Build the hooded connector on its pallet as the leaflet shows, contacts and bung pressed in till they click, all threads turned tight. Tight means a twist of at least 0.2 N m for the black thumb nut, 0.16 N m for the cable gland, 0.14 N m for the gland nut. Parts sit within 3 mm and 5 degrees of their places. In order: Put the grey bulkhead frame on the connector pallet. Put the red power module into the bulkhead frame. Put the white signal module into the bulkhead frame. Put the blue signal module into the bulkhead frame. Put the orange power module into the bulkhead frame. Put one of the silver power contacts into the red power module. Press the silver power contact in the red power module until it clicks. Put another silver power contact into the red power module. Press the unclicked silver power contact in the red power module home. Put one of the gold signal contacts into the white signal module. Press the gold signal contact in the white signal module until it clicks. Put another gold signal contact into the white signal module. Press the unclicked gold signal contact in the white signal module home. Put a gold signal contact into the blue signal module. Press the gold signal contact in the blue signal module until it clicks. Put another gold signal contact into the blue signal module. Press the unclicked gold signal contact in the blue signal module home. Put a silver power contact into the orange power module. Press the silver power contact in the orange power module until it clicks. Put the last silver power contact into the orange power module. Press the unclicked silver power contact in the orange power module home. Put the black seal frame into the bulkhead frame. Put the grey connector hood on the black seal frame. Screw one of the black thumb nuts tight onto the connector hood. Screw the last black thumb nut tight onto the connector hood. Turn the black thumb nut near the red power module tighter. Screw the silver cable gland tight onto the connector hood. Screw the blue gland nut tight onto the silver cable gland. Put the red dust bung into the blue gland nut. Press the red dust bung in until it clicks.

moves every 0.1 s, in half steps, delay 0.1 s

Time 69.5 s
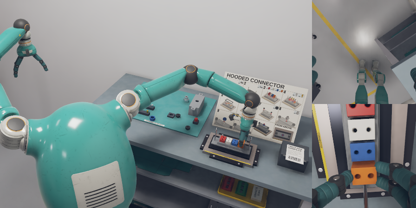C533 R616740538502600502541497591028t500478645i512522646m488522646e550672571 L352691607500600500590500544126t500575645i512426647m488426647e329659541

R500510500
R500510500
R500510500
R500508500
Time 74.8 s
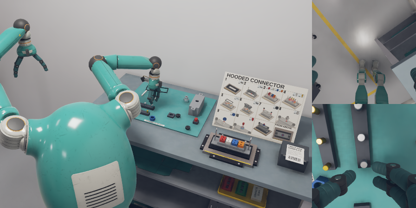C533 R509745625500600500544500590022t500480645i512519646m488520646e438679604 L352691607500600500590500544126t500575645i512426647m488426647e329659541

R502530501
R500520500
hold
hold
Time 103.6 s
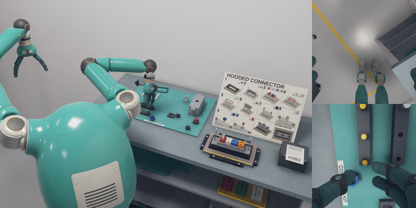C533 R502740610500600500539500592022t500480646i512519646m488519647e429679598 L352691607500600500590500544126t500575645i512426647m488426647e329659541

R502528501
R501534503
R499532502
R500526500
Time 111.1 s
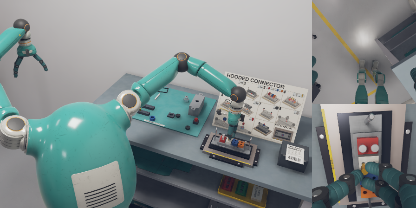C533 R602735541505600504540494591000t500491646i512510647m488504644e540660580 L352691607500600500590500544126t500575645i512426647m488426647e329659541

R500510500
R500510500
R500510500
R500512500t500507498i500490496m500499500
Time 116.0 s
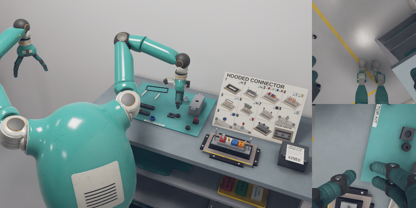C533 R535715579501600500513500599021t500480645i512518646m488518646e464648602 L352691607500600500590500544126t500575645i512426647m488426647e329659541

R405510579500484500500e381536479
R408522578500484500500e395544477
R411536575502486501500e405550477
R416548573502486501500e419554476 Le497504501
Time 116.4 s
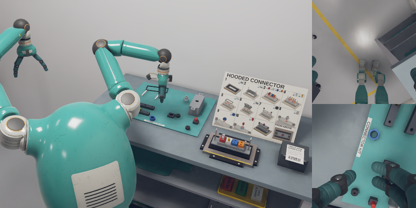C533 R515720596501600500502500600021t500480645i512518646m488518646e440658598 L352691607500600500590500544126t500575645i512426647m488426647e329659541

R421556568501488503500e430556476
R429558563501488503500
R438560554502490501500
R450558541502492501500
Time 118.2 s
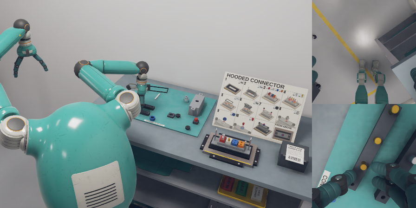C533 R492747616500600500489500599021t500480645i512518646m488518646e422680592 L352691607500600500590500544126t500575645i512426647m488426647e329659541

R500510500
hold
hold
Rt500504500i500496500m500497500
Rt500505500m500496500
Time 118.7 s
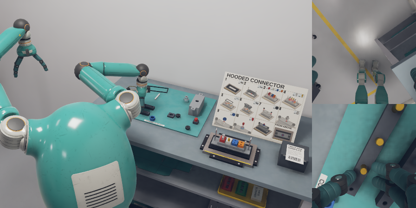C533 R492749615500600500489500599021t500480645i512518646m488518646e422682592 L352691607500600500590500544126t500575645i512426647m488426647e329659540

Rt500505500i500496500m500496500
Rt500505500i500495500m500496500
Rt500505500m500496500
Rt500505500i500495500m500496500
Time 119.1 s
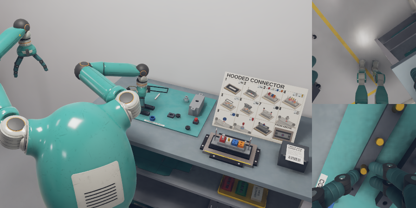C533 R492749615500600500490500599010t500487645i512513646m488514646e422682592 L352691607500600500590500544126t500575645i512426647m488426647e329659540

Rt500505500i500495500m500496500
Rt500501500i500499500m500496500
Rm500496500
Rt500499499i500500499m500495500
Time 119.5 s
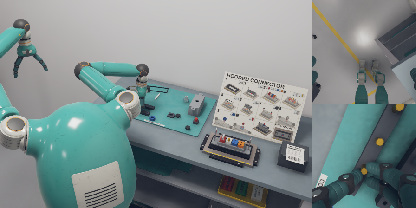C533 R492749615500600500489500599004t500489646i512511647m488509646e422682592 L352691607500600500590500544126t500575645i512426647m488426647e329659541

Rt500502499i500499499m500498500
Rt500507497i500495498m500498498
Rt500512495i500491497m500495497
Rt500514494i500488495m500492496
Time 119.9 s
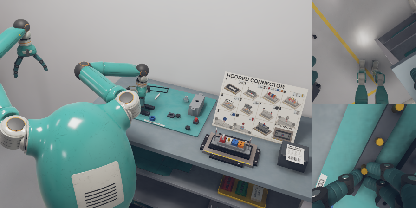C533 R492749615500600500489500599002t500490645i512511647m488506646e422682592 L352691607500600500590500544126t500575645i512426647m488426647e329659541

Rt500512495i500487495m500494497
hold
Ri500486495
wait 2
R499496502
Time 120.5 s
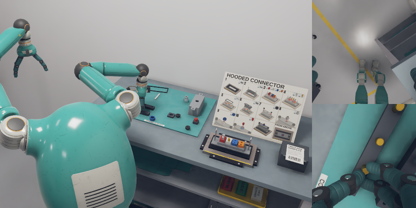C533 R492749615500600500489500599000t500493645i512511647m488502644e422682592 L352691607500600500590500544126t500575645i512426647m488426647e329659541

R499490502
R500482500
R500476500
R500474500
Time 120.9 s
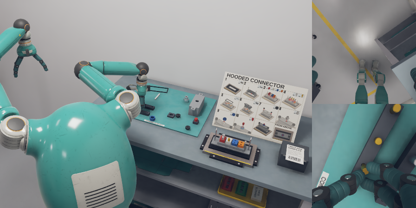C533 R492747615500600501489499599000t500493645i512511647m488502643e422681592 L352691607500600500590500544126t500575645i512426647m488426647e329659541

R501476498
R500484500
hold
R500500500i500485494m500496499
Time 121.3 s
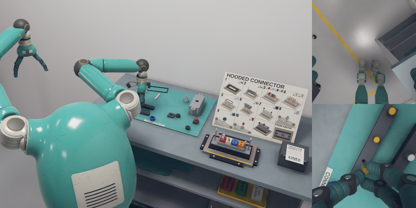C533 R492742615500600500489500599000t500493645i512511647m488502644e422678591 L352691607500600500590500544126t500575645i512426647m488426647e329659541

hold
R500498500
R500484500
R503464499
R513444495e513458499
R529432488e525448507
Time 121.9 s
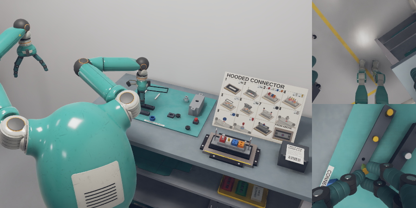C533 R493737615500600500489500599000t500493645i512511647m488501644e423673591 L352691607500600500590500544126t500575645i512426647m488426647e329659541

R559440480e544450523
R584460471502498501500e566452539
R597480467e584458547
R599496462502498501500
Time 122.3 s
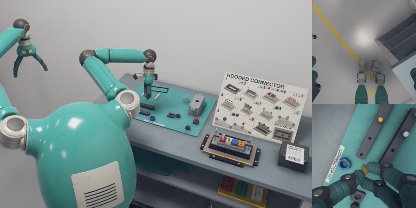C533 R507726610499600502489498599000t500493645i512511647m488501644e436663598 L352691607500600500590500544126t500575645i512426647m488426647e329659541

R599500457502498501500
R597502452502498501500i500484493m500496498
R595500447504498502500
R592500444e608468516
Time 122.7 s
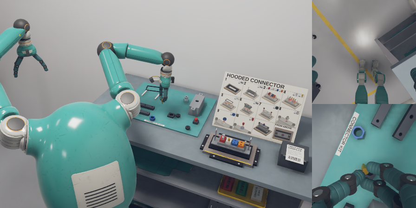C533 R528726601498600503487496599000t500493645i512511647m488501644e459657606 L352691607500600500590500544126t500575645i512426647m488426647e329659540

R589502440502498501500
R588500438503498499500
R587500439503498499500
R587502439502498501500
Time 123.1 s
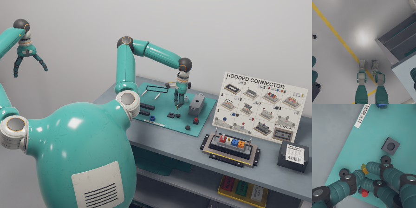C533 R545726589497600505486494599000t500493645i512511647m488501644e477653607 L352691607500600500590500544126t500575645i512426647m488426647e329659540

R588502438504498502500
R586500437
R586500437503498499500
R588500438502498501500
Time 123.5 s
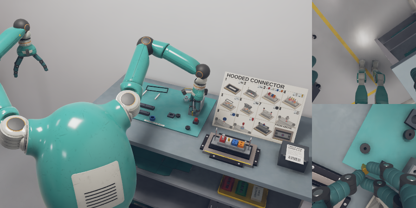C533 R563726576496600508485492598000t500493645i512511647m488501644e500651603 L352691607500600500590500544126t500575645i512426647m488426647e329659540

R587502439502498501500
R587502439504498500500t500510496
R588502438504498500500
R585502439
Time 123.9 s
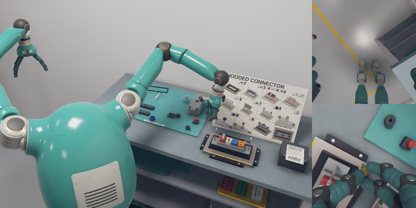C533 R584726561495599510483489598000t500493645i512511647m488501644e527656591 L352691607500600500590500544126t500575645i512426647m488426647e329659540

R582504441502498501500
R572510448
R556522461503498499500
R540530472
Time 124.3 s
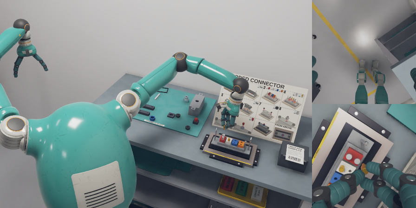C533 R599727550493599511482488598000t500493645i512511647m488501644e540662581 L352691607500600500590500544126t500575645i512426647m488426647e329659540

R522530485
R507524494
R500514500
hold
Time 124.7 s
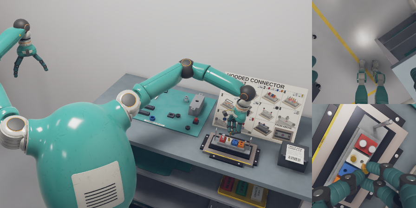C533 R605732546494599512481487597000t500493645i512511647m488501644e545666576 L352691607500600500590500544126t500575645i512426647m488426647e329659540

hold
hold
R500502500i500483492
R500506500499500497500
R498510499
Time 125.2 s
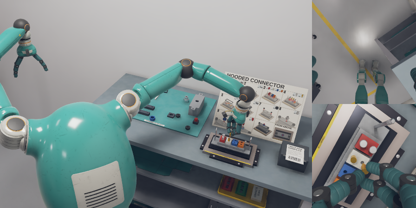C533 R605734546494599512481487597000t500493645i512511647m488501644e545666577 L352691607500600500590500544126t500575645i512426647m488426647e329659540

R500508500
R500508500498500499500
R500508500
R500508500
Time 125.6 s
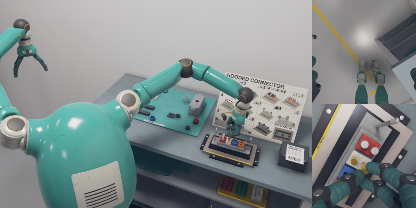C533 R605736546495599511481489598000t500492645i512511647m488501644e545666577 L352691607500600500590500544126t500575645i512426647m488426647e329659540

R500510500
R500510500
R500512500
R500512500
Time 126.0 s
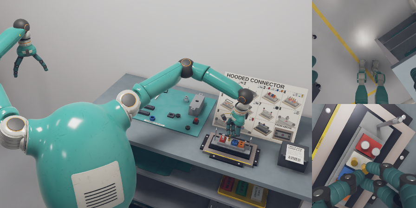C533 R605737546496599511481489598000t500492645i512510647m488501644e545666577 L352691607500600500590500544126t500575645i512426647m488426647e329659541

hold
hold
R500502500t500508497i500488495m500497499
Rt500503499i500496499m500499500
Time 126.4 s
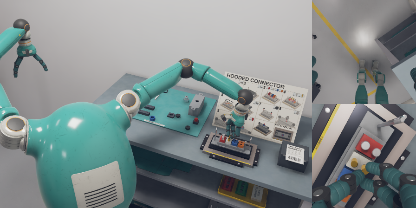C533 R605738546496599511481489598000t500492645i512510647m488501644e545666577 L352691607500600500590500544126t500575645i512426647m488426647e329659541

R500500500t500499500i500501500m500501500
R500498500t500498500i500502500m500502500
R502490501494500498500t500497500i500503500m500504500
R500478504489500495500t500496500i500503500m500505500
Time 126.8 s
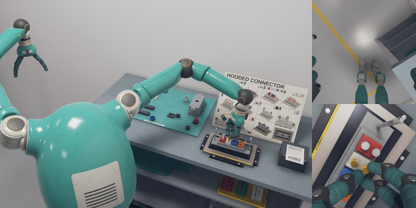C533 R605737546496599509481490598001t500490646i512513647m488503644e544666578 L352691607500600500590500544126t500575645i512426647m488426647e329659541

R494472513485500494500t500491500i500507499m500511501
R489476519485500494500t500493500i500504500m500511502
R488488523491500496500i500502500m500509502
R488498523m500505501
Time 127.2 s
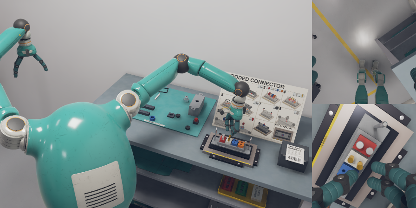C533 R603732549500600500481500598017t500482646i512518647m488514646e538662583 L352691607500600500590500544126t500575645i512426647m488426647e329659540

R492508514
R498512506
R500514500
R501514498
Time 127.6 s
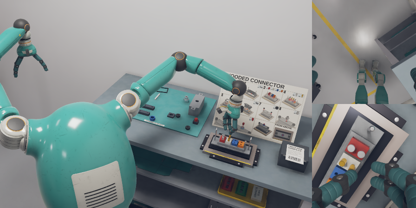C533 R602734551500600500481500598018t500482646i512518647m488516646e537661584 L352691607500600500590500544126t500575645i512426647m488426647e329659541

R501514498
R499516497t500499500m500501500
R500518496t500498501
R502518496t500496501
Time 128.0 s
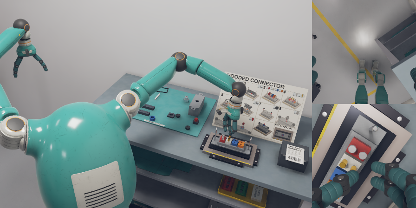C533 R602736550501600499481501598015t500485644i512518647m488517646e538662584 L351691607500600500590500544126t500575645i512426647m488426647e329659540

R501518498t500495502
Rt500494502
Rt500494503
Rt500493503
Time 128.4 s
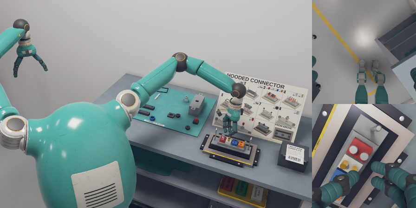C533 R602737550500600499481501598016t500485644i512518647m488517646e538662584 L351691607500600500590500544126t500575645i512426647m488426647e329659540

R500508500t500492504
R500498500t500492504
R497486501t500490504i500501500m500501501
R483472508500502500500m500501500
R465458522500504500500t500500499m500501500e462470523
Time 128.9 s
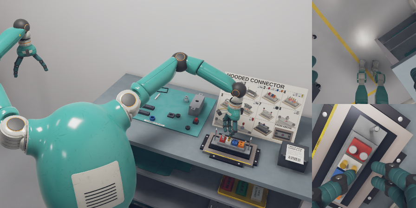C533 R602735550500600500481500598025t500477648i512518647m488518647e536661585 L352691607500600500590500544126t500575645i512426647m488426647e329659541

R441446540500508500500t500504498
R423442554500510500500
R407450565500510500500t500503499
R398464570500510500500
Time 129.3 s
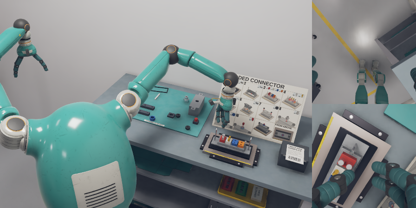C533 R588723560501600500487500599023t500479646i512519647m488518647e519652595 L352691607500600500590500544126t500575645i512426647m488426647e329659540

R396480571499512502500
R396492571501512503500
R393496572501512503500
R392498574499512502500
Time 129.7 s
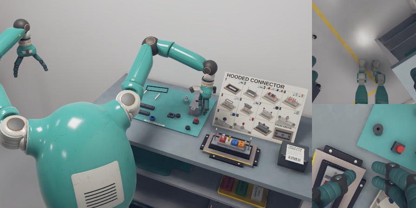C533 R566720575501600500495500600022t500480646i512519647m488518647e494651604 L352691607500600500590500544126t500575645i512426647m488426647e329659541

R393498572499512502500
R393500572500512500500e373516507
R393500572502512501500
R391498571501512503500
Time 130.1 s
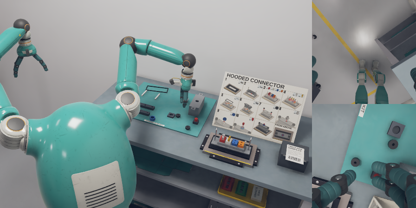C533 R545720589501600500503500600022t500480646i512519647m488518647e473654607 L352691607500600500590500544126t500575645i512426647m488426647e329659540

R390498568499512502500
R388500563500512500500
R385500560502512501500e387534458
R382500552501512503500e396530449
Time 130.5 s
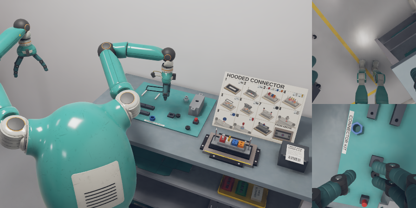C533 R522720604501600500512500599022t500480646i512519647m488518647e447662603 L352691607500600500590500544126t500575645i512426647m488426647e329659540

R382506547501512503500e405540446
R386518543500512500500e415546444
R400544535499510502500
R418564528501508503500
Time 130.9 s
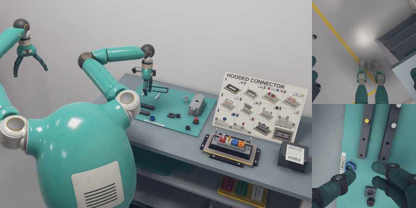C533 R493723615501600500522500598022t500480646i512519647m488518647e422674590 L352691607500600500590500544126t500575645i512426647m488426647e329659541

R446570520
R468566513502504501500
R483550508
R489534504
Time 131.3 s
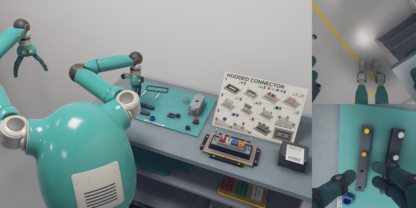C533 R483737619500600500526500597022t500480646i512519647m488518647e416685586 L352691607500600500590500544126t500575645i512426647m488426647e329659541

R495516502
hold
R500500500
hold
R500502500
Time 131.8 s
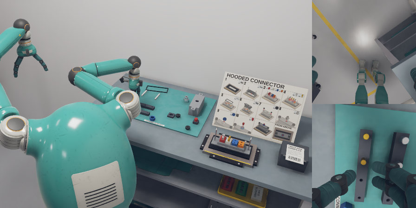C533 R482741620500600500526500597022t500480646i512519647m488518647e416686585 L352691607500600500590500544126t500575645i512426647m488426647e329659540

R500512500
R501524498
R501532498
R500534500e498514499
